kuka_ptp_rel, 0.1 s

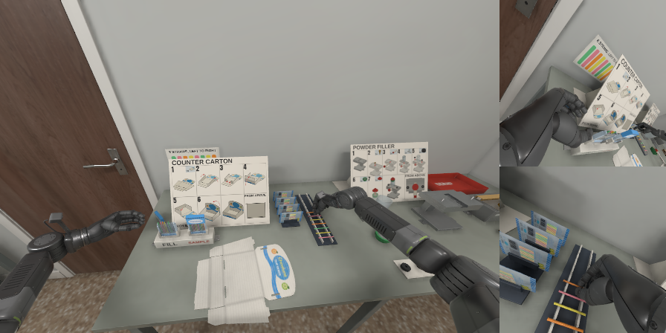R joints 39 54 -40 76 59 -48 24, 567 -414 843, 4 20 -98, 99 -17 1, 0, tips 15 39 125, 16 55 126, 7 44 74, -10 41 66, -21 39 59. L joints 39 39 -18 47 120 -70 -2, 566 316 931, -7 -98 -18, -99 5 14, 30, tips 15 -24 125, 21 -69 126, 4 -69 125, -12 -70 122, -27 -72 109. Torso joints 326. Base. Camera 90 -16 1438, 83 -15 -54, -18 -98 0

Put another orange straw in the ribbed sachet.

R: PTP_REL {A1 0.32, A2 0.40, A3 0.16, A4 0.70, A5 0.09, A6 -0.74, A7 0.32}
R: SET_thumb({thumb_x 0.0, thumb_y 2.2, thumb_z -1.6})
R: SET_index({index_x 0.8, index_y -2.1, index_z -0.1})
R: SET_ring({ring_x 0.0, ring_y 0.0, ring_z -1.0})
L: GRIP(29.4)
